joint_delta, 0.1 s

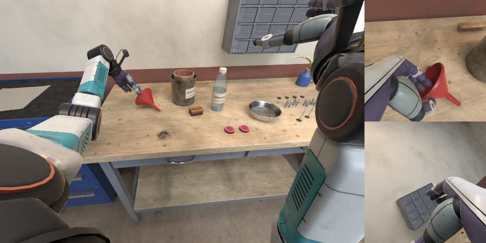R joints 38 -17 -30 132 -11 -71 72, 477 109 425, 53 84 -11, 79 -44 43, 93, tips 15 -10 122, 21 103 119, 4 105 123, -13 105 119, -28 102 98. L joints 40 53 22 55 46 -93 31, 491 653 103, 21 -62 -76, -53 -72 44, 22, tips 16 -30 121, 24 -67 123, 6 -67 122, -9 -31 78, -18 -32 70. Torso joints 434. Camera 109 55 454, 60 49 -63, 64 -77 0

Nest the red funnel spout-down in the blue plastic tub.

L480489509523497503518485t500494498i500503500m500503499r500500498l501499501
